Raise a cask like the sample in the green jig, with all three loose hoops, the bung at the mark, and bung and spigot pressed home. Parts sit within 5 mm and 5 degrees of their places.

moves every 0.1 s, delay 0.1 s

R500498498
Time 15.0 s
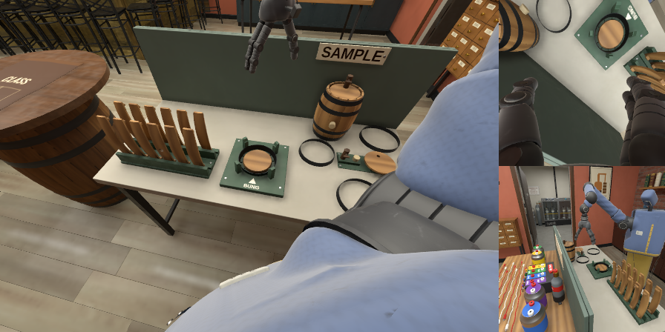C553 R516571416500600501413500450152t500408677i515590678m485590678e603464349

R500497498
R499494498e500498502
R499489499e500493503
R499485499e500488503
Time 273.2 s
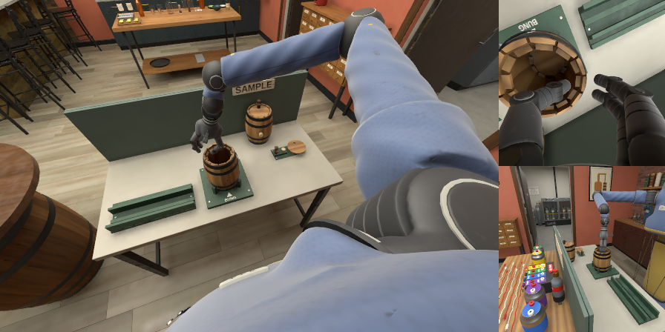C553 R445662396472596506406471518040t500468677i515530678m485530678e573549397

R497526498
R495518499t500504500i500496500m500495500
R496509499t500505500i500495500m500494500
R499502498t500505500
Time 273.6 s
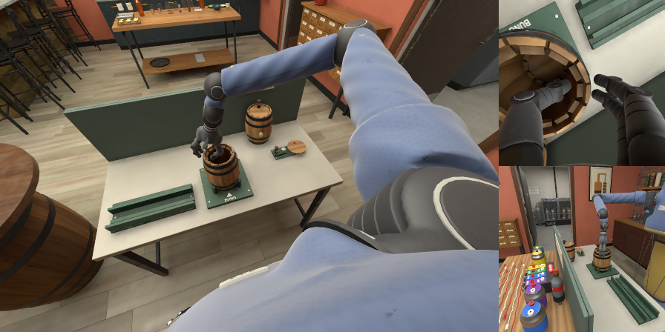C553 R444671396472596506406471519034t500471677i515528678m485527678e571555397

Rt500505500i500495500m500494500
Rt500505500i500495500m500494500
Rt500505500i500495500m500494500
Rt500505500i500495500m500499499
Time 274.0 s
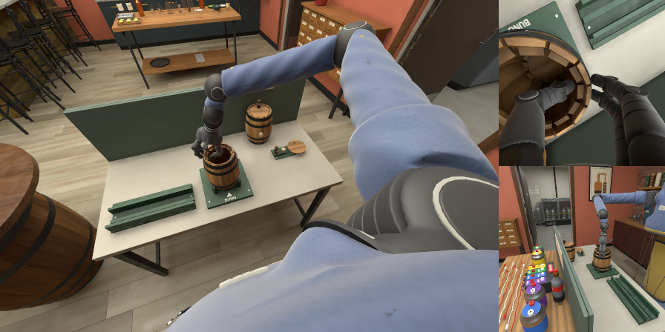C553 R444671396472596506406471519022t500477677i515522678m485521679e571555397

Rt500505500i500495500m500500499
Rt500505500i500495500
Rt500505500i500499500
Rt500505500i500501500
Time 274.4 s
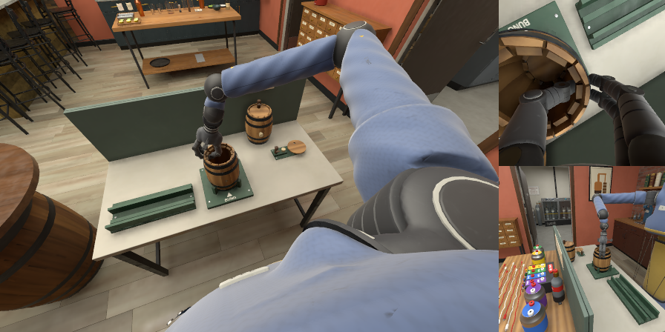C553 R444671396472596506406471519015t500483677i515519678m485521678e571555397

Rt500505500i500501500
Rt500501500i500499500
Rt500505498i500493498m500495499
Rt500513493i500486495m500488496
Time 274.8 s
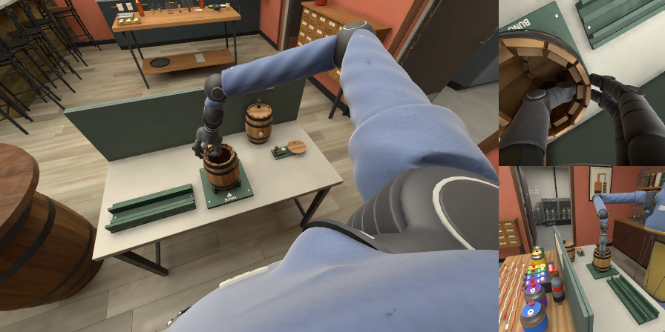C553 R444671396472596506406471519012t500486677i515519678m485521678e571555397

Rt500522488i500480492m500482493
Rt500523487i500481492m500483493
Ri500481493m500484494
hold
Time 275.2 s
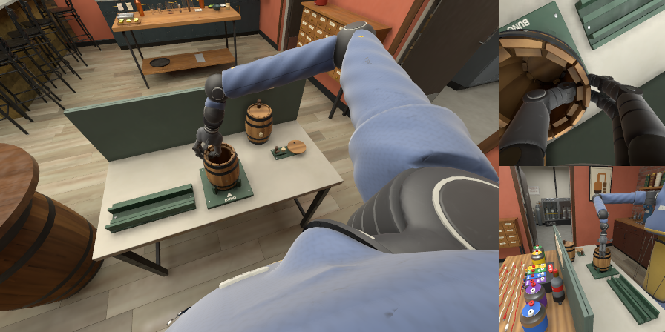C553 R444671396471595506406470519004t500490674i515516677m485517676e572556397

Rt500521490m500484494
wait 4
R500497499
hold
hold
R500497498
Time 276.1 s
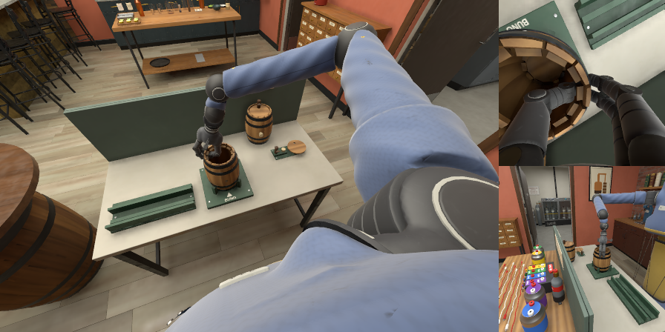C553 R444671396470595506407470519004t500490675i515516677m485517677e572556397

R500498498
R499500499
R499502499
R499503498
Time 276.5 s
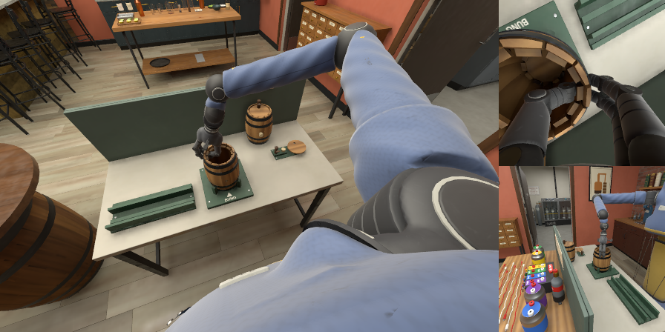C553 R444672396470595506407470519003t500490674i515516677m485517677e572556397

R500504498
R500504499t500519490i500481492m500483493
R500506499
R499507498
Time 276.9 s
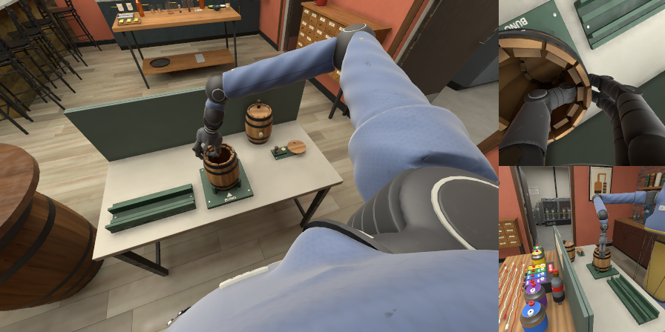C553 R443673397470595506407470519003t500491674i515516677m485517676e571557397

R499507498
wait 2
R501507498
R502509498t500517491i500480491
R503510498t500519490i500481492
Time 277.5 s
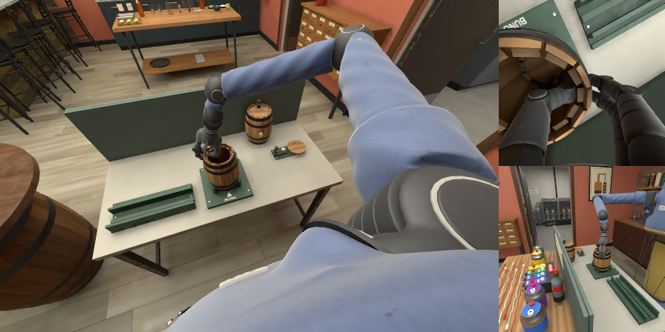C553 R443673397471595506406470519002t500492674i515516677m485517676e571557398

R503511498
hold
R502511497
hold
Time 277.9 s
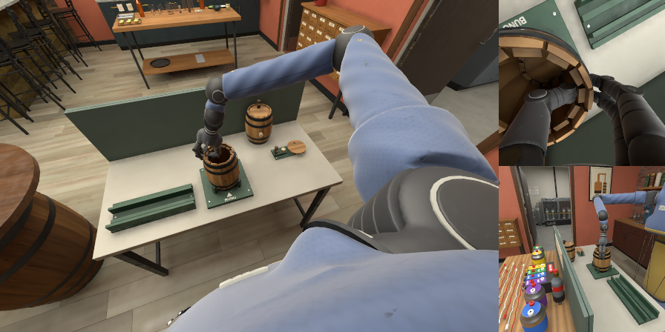C552 R443674397470595506407470519002t500493672i515517677m485518677e571558398

hold
R502506498t500514493i500481493m500483494
R502503498t500511495i500483494m500486495
R502500497t500509496i500485495m500488496
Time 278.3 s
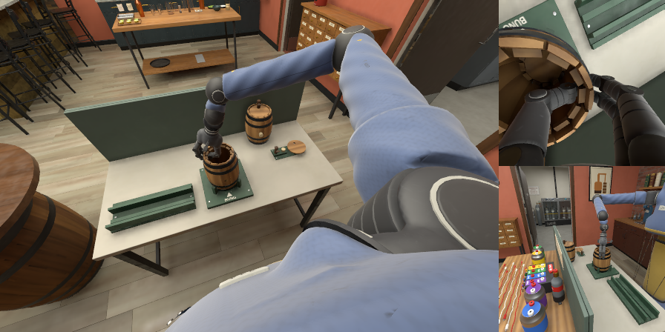C553 R444674397471595506406470519002t500493672i515518678m485518677e571558398

R501498497t500508497i500487496m500490497
R501498497t500507497i500488496m500491497
R500498497t500506497i500489496
Rt500506497i500490496m500492497
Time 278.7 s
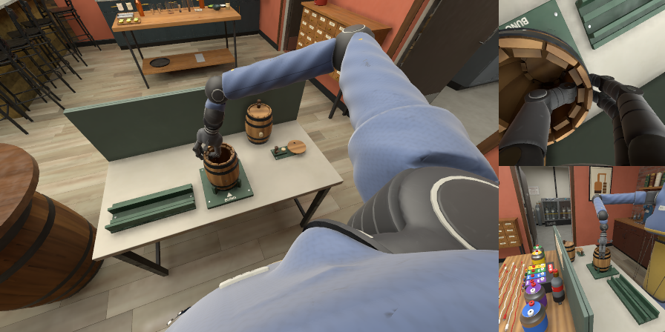C553 R444673396471596506406471519003t500492673i515518678m485518677e571557397

Rm500493498
Rt500506498i500491497
hold
R500500498
hold
Rm500494498
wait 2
R500500497
R500499496t500504498i500494498m500495499
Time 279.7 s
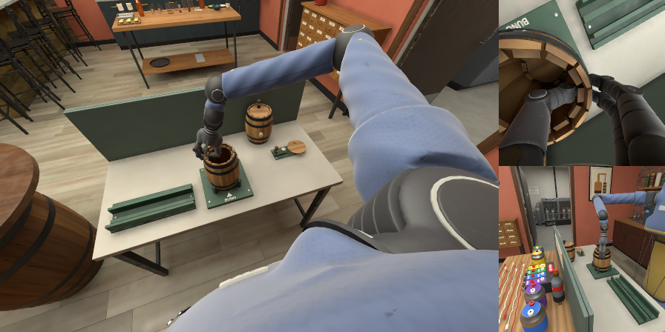C553 R444673396471596506406471519004t500491674i515517678m485518677e571557397

R500499496t500501499i500498499m500498499
Rt500499500i500501500m500501500
Rt500498500i500502500m500502500
Rt500497500i500503500m500503500
